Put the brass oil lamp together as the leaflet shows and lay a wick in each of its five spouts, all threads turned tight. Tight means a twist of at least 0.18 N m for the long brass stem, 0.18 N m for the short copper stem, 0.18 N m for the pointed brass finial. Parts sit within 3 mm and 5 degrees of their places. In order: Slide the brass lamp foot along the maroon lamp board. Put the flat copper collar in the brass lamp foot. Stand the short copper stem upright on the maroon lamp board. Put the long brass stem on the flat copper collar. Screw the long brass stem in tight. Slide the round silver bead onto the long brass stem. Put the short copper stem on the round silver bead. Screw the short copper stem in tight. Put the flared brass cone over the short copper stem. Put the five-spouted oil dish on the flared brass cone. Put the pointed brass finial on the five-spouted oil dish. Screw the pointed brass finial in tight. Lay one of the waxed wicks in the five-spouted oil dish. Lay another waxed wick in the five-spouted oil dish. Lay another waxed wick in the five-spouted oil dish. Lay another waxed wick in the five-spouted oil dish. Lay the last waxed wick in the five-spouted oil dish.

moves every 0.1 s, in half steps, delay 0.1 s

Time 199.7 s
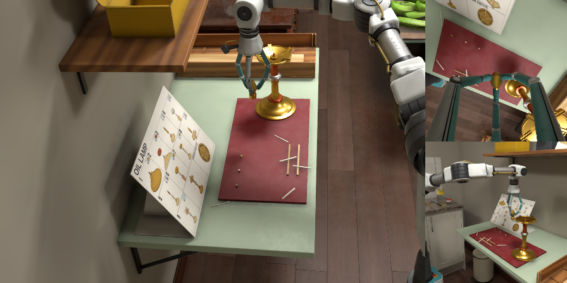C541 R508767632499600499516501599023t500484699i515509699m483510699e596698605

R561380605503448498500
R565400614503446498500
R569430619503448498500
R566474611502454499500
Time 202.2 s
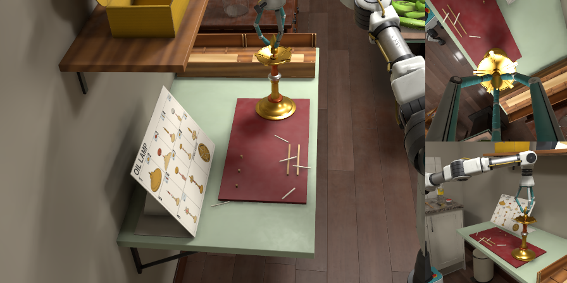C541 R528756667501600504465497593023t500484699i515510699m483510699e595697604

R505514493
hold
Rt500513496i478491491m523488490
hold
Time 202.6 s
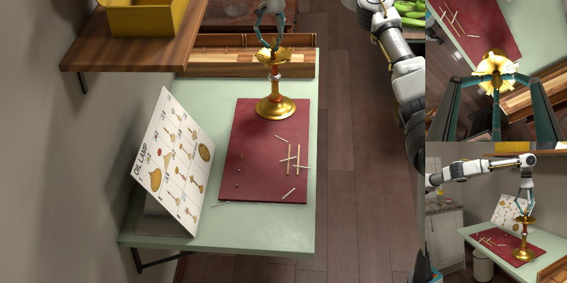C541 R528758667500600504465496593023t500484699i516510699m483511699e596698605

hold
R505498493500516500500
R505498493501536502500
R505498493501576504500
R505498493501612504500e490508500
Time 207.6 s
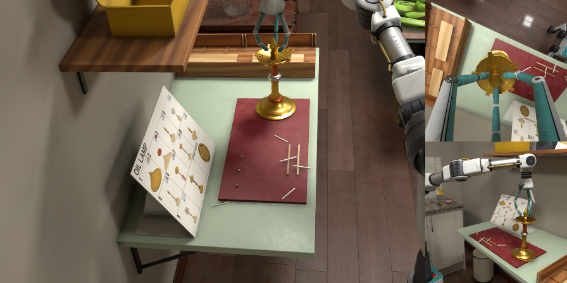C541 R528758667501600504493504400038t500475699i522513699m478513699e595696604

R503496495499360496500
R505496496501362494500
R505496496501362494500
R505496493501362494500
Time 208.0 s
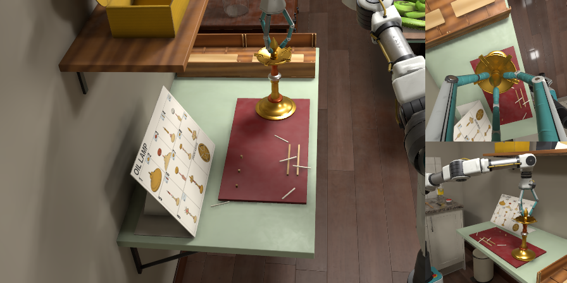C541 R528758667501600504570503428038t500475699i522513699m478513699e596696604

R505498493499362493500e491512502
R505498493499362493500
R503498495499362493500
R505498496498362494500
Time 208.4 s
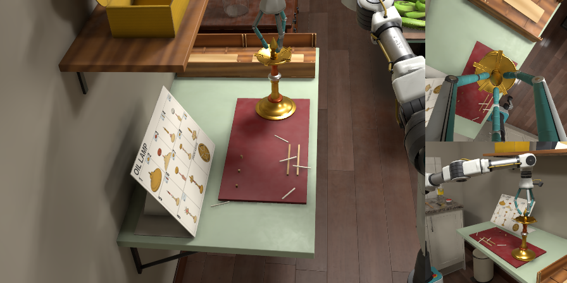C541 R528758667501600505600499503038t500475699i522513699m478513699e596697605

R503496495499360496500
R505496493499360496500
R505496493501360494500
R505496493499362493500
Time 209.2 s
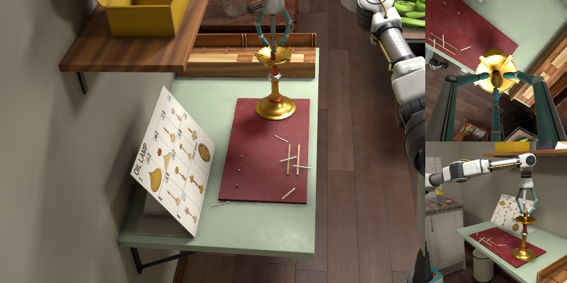C541 R528758667501600505487495599038t500475699i522513699m478513699e596698605

R505496493499404496500
R505496493500440497500
hold
hold
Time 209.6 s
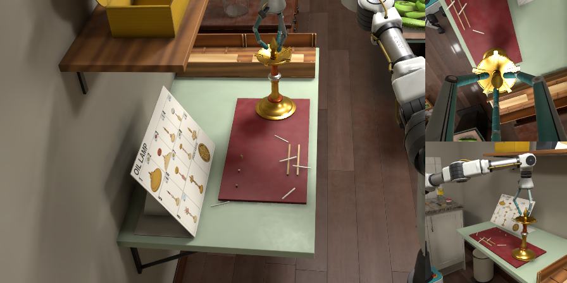C541 R528758667501600505446496584038t500475699i522513699m478513699e596698605

R503498495500498500500
hold
hold
R503496495500506500500t500502500i499498500m502499500
R505496493500516500500t500508500i494496500m507496500
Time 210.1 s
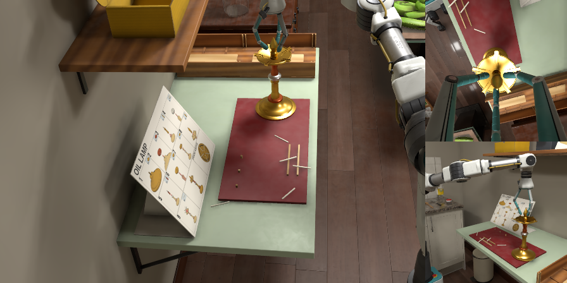C541 R528758667501600505445497584038t500475699i522513699m478513699e596698605

R505496493501534502500t500512500i491494500m510494500
R505498493500556503500t500511500i490495500m510494500
R505498493501586504500t500500499i499499499m503498498
R503498495499612506500t500503497i492497496m508494495
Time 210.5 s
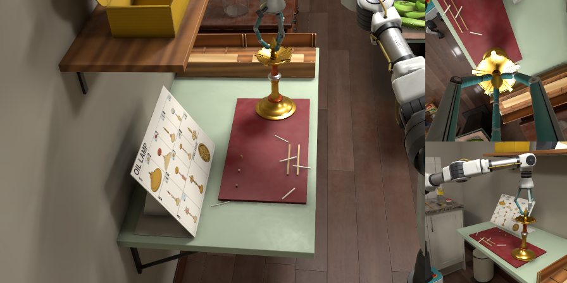C541 R528758667501600504466496594025t500484700i518509700m483511701e595697605

R503498495501628507500t500507496i485494494m513490494e491508502
R506496495501636507500t500508497
R506496495502638506500
R506496495502638506500t500508497i484495495m513491495
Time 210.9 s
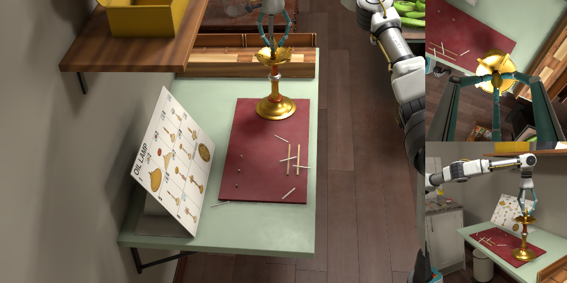C541 R528758667500600504540496591024t500484698i518508699m484510699e596698605

R505496493502638506500t500511497i480495494m514490495
R507496492501638507500t500512496i478495493m516489494
R507496492501638507500t500513496i477494492m517488493
R507496492501638507500e490506500
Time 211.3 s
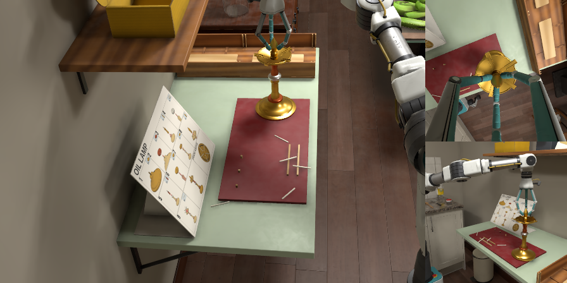C541 R527758667500600504595498532023t500484698i518507699m485510699e596697605

R508496491501638504500i477495492e490506497
R508496491499638506500e489506499
R508494491499638506500e489502499
R508496491502638506500e492502499
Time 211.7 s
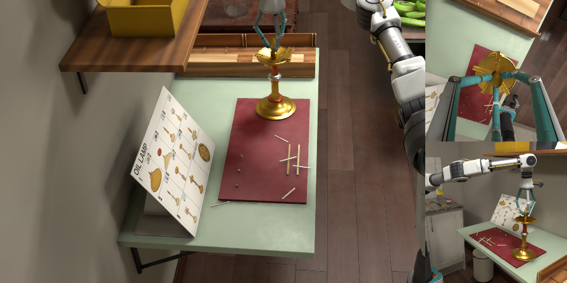C541 R527758668500600504588502452023t500483698i518507698m484508698e596697605

R507496489502638506500i477497493m516490494e492500499
R507496489502638506500e490502500
R506494488501638507500e488502502
R504496489501638507500t500515495i480496493m519492494e487502500
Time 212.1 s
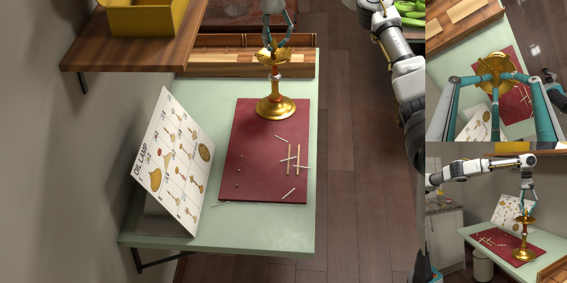C541 R528758668501600505524505403023t500483698i516508698m483507698e596697605

R504496489501638507500e487502500
R504496489499638506500
R504496489499638506500
R503496490501638507500
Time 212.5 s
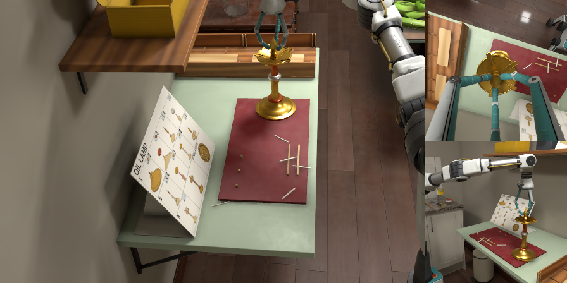C541 R528758668501600505444504417023t500483698i515508698m482508699e596696604

R503494490501638507500i482495494m521492493
R503494490501638507500
R501496492501636507500
R501496492502634506500t500513496i482494494m522492492e487506500
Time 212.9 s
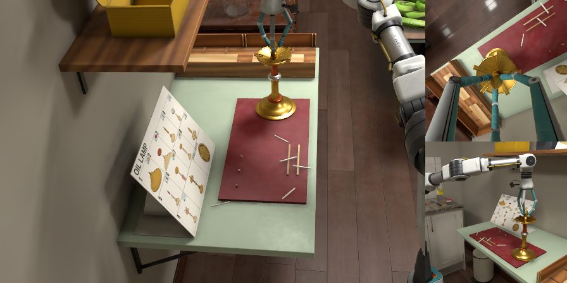C541 R528758667501600504401501485023t500484698i515509698m482508699e596695604

R502496493501618504500
R502496493501596504500
R503494495500560503500
R505496493500530503500t500507498i487497496m516494495
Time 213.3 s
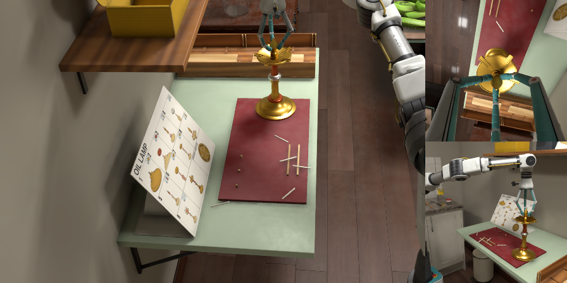C541 R528758667501600505414499550023t500484698i515509698m482509699e596695604

Rt500509497i485495495m518493494
Rt500507498i487496496m516494495
hold
R502496493
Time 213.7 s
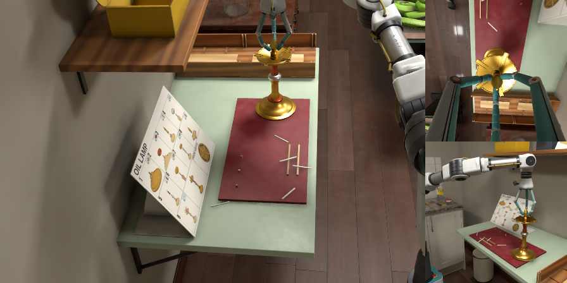C541 R528758667501600504418498557024t500484698i516509698m482509699e596695604

hold
Rt500504499i493498498m508497498
R503496495500496500500t500501500i500500501m501500500
R503496495502484499500t500499500i501501500m499501500
R503496495500462497500t500498500i501501500m499501500
R503496495500432497500i502501499m499501499
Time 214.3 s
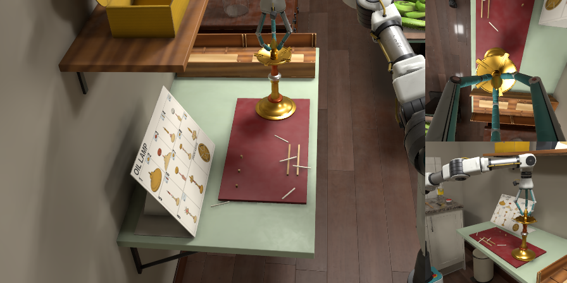C541 R528758667501600505413498549028t500482699i517510699m480510700e595695604

R505496493499400496500t500498500i503501500m498502500
R505498493499378496500t500497500i503502500m498502500
R506498495499366493500t500497499
R505498493499362493500t500497500
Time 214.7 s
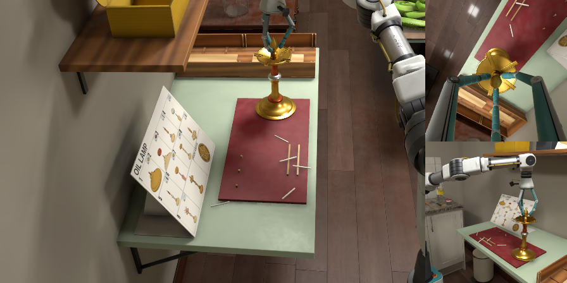C541 R528758667501600504401501485034t500478698i520511699m478512700e596695604

R503496495501362494500t500497501i501501501e490512503
R505496493499362496500i502501501
R506498495498362494500
R505498496499360493500t500499500
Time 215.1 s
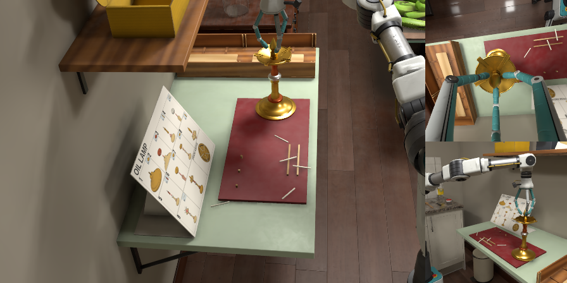C541 R528758667500600504444504417037t500475699i522513700m478512700e596696604

R503496495501360494500
R503496495501362494500
R505496493501362494500
R505496493501362494500e491512505
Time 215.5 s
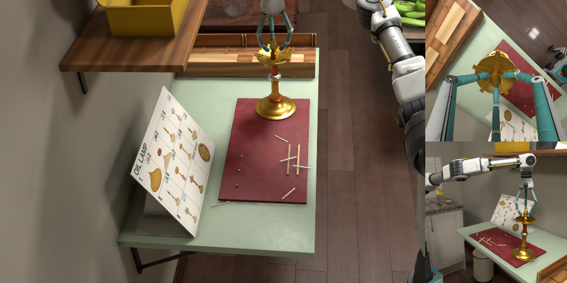C541 R528758667501600504524504403038t500474699i522513700m478512700e596696604

R503496495499362493500
R506498495499362493500
R505498496499362493500
R503498495499360496500
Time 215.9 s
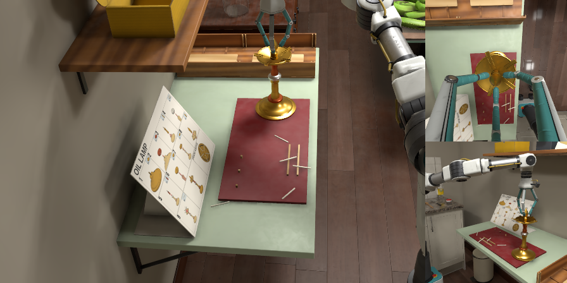C541 R528758667501600505588501453038t500474699i522513700m478512700e595697605

R503496495499360496500
R505498493499362496500
R505496493499362493500
R505498493499362493500e490512500
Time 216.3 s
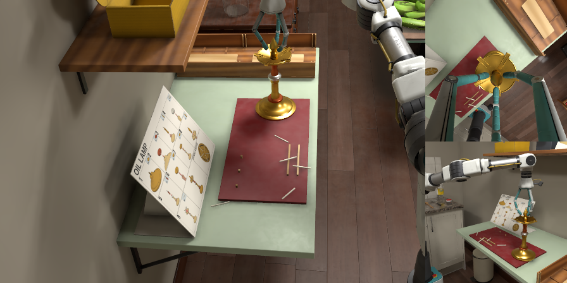C541 R528758667501600504594498534038t500474699i522513700m478512700e596697605

R503496495499362493500
R505498496498362494500
R505496496499362496500
R505496493499360496500
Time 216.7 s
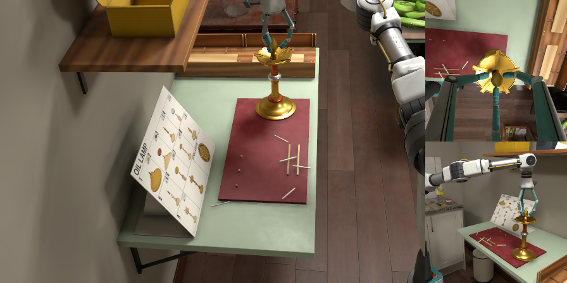C541 R528758667501600504539496592038t500474699i522513700m478512700e595698605

R505496493501360494500
R505496493501372494500
R503496495501390494500
R503498495499422496500
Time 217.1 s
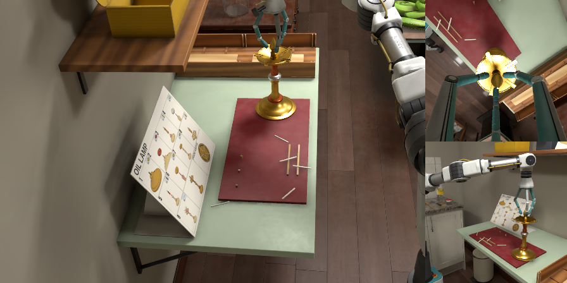C541 R528758667500600505463496593038t500474699i522513700m478512700e596698605

R503498495500456497500
hold
R505496493500496500500
hold
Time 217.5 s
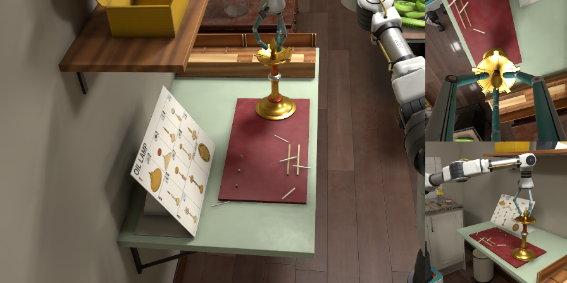C541 R528758667501600505445496584038t500474699i522513700m478512700e596698605

hold
R503498495500506500500t500505500i495497500m506497500
R503498495500514500500t500511500i490494500m510494500
R503498495500534503500t500512500i489494500m511494500
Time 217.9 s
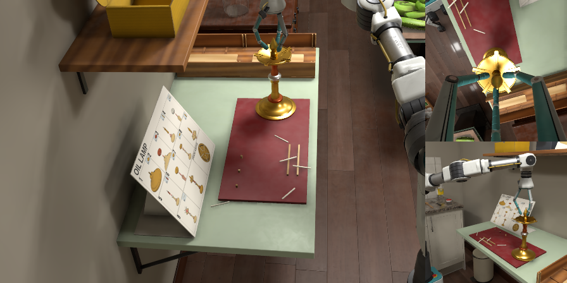C541 R528758667501600505448497586029t500480699i518510700m481511700e595697605

R505496493500554503500t500500499i499499500m503499499
R505498493501586504500t500502498i493497497m509495496e493510501
R506498495501612504500t500506496i486494493m514490493e488510502
R505498493501630507500t500509497i484493493m516489493
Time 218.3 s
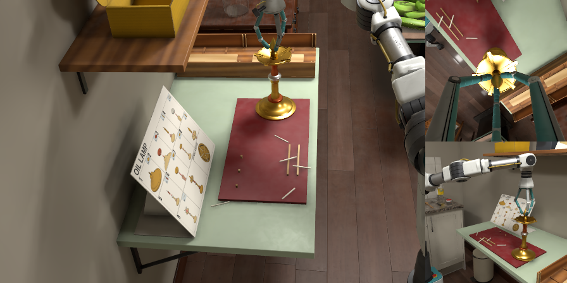C541 R528758667501600504491496599025t500483698i518507699m484511700e595698605

R506496495501636507500i483494493m516489493
R505496493501638507500t500510497i481494493m517489493
R505494493502638506500t500512496i478493492m518487492
R505494493502638506500i477494492
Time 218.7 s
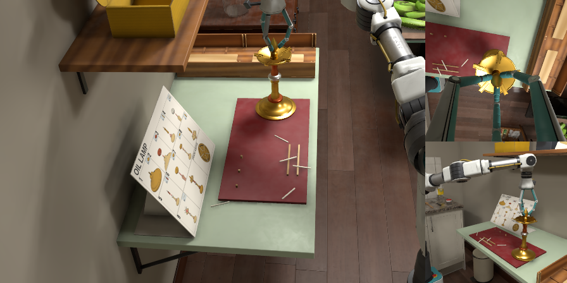C541 R528758667501600504567496575023t500483698i519505699m485511699e596698605

R507494492502638506500
R507494492501638507500i477495492m517487493
R507494492501638507500e490506500
R507494492501638507500
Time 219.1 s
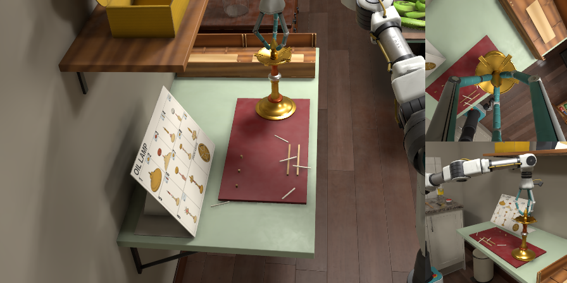C541 R527758667501600504600499501023t500483698i519505699m485510699e596697605

R508494491501638507500
R508494491501638504500i477496492
R507494489501638504500
R505494491502638506500i478497493m517490494
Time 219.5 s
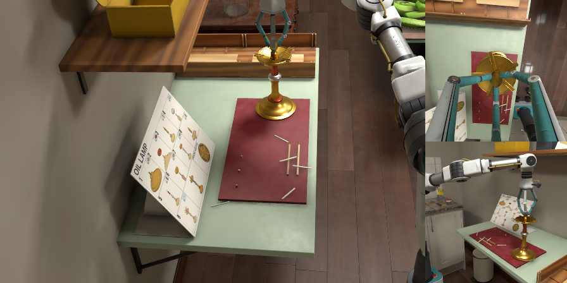C541 R528758668501600504569503427023t500482698i518505698m484508699e595697604

R505494491502638506500
R505494491501638507500e490506500
R505494491501638507500e488508502
R504494489501638507500t500514495m519490493
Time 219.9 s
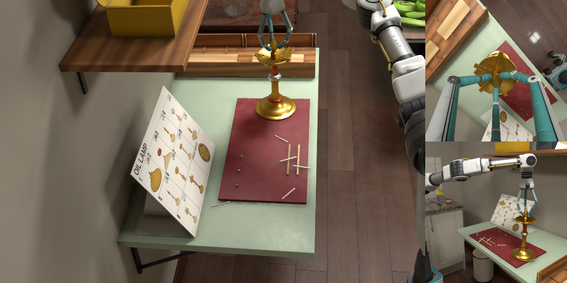C541 R528758668500600504492504400023t500482698i517506698m484509699e596696605

R504494489502636506500
R504494489501636504500
R504494489501638507500
R504494492501638507500i481496494m521491493
